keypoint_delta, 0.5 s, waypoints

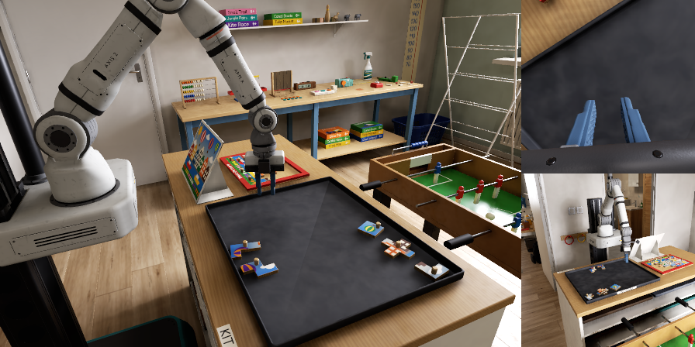R -7 461 860, 0 100 0, 100 0 -5, 28. Base. Camera 536, -2 42 91, 100 5 0

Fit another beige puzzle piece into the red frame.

R476509289501500507499500491 B500500500
